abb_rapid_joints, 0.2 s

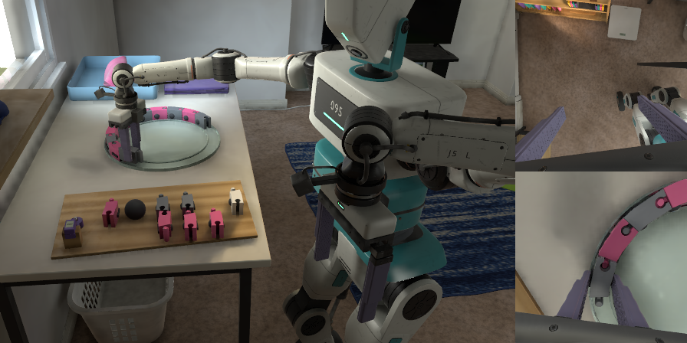R joints 71 56 -70 47 -100 86 32, 520 -563 41, 0 1 -100, -69 -73 -1, 38. L joints 2 119 15 122 123 -88 35, 319 353 276, 0 0 -100, 0 -100 0, 128. Torso joints 374. Base. Camera 663 817 821, -33 -78 -53, -93 36 3
T_ROB_R: MoveAbsJ [71.4,56.3,-70.2,46.6,-99.8,86.0,32.3], vmax, fine, tool0;
T_ROB_R: g_MoveTo 37.8;
T_ROB_L: MoveAbsJ [2.2,118.5,15.3,122.0,123.1,-88.5,35.0], vmax, fine, tool0;
T_ROB_L: g_MoveTo 128.0;
Set_torso [373.7];
Set_base [0.0,0.0,0.0];

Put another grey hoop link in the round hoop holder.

T_ROB_R: MoveAbsJ [70.2,55.5,-70.4,45.7,-100.0,84.5,32.5], vmax, fine, tool0;
T_ROB_R: g_MoveTo 28.0;
T_ROB_L: MoveAbsJ [2.1,118.6,15.3,122.0,123.1,-88.5,34.9], vmax, fine, tool0;
